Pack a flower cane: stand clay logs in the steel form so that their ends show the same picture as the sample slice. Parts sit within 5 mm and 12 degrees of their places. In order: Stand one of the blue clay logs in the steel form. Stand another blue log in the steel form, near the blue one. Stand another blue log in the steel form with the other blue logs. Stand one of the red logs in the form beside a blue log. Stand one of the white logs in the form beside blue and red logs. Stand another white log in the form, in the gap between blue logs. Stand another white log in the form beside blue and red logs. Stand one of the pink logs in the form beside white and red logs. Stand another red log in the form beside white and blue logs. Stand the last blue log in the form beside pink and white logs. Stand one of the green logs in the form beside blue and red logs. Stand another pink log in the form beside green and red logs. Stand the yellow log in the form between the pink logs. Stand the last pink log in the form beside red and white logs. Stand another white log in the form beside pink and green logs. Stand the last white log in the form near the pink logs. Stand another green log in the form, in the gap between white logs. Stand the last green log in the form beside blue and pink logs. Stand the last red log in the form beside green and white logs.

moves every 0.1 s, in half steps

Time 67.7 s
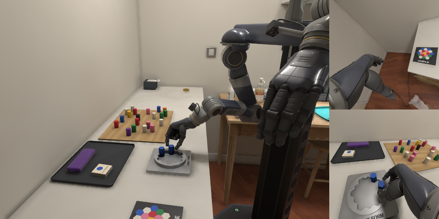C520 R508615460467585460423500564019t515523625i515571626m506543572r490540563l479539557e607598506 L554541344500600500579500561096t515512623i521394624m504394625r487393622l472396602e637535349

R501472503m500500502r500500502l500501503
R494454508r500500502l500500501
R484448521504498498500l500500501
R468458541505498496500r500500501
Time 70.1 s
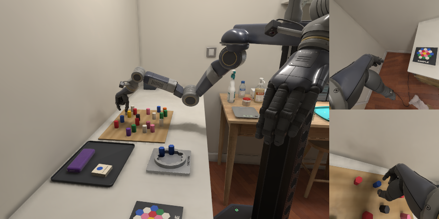C520 R439606548500600499415501553019t515523625i515571626m506543574r490540566l479539560e536583536 L553540344500600500579500561096t515512623i521394624m504394625r487393622l472396602e637535349

R485522519
R496520507
hold
hold
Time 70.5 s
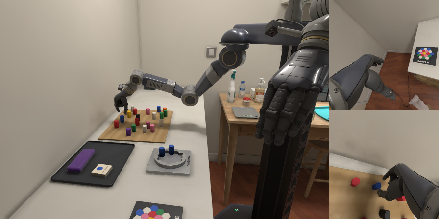C520 R438609549500600499415500553019t515523625i515571626m506543574r490540566l479539560e535582536 L553540344500600500579500561096t515512623i521394624m504394625r487393622l472396602e637535349

hold
hold
hold
R504498498
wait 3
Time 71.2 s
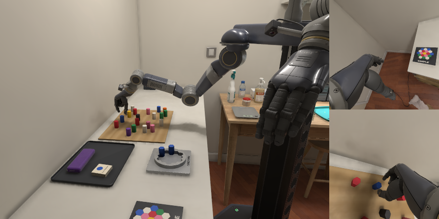C520 R438609549500600500415500553019t515523625i515571626m506543574r490540566l479539560e536582536 L553540344500600500579500561096t515512623i521394624m504394625r487393622l472396602e637535349

R500510500
R499522502500502500500
R501528503
R502528501
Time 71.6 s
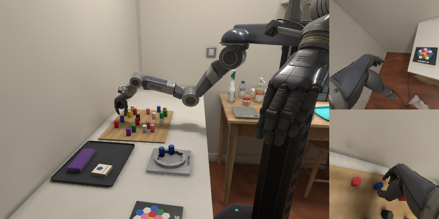C520 R438613549500600500415500553019t515523625i515571626m506543574r490540566l479539560e536583535 L553540344500600500579500561096t515512623i521394624m504394625r487393622l472396602e637535349

R502524501
R502518501
R503508499
R503502499
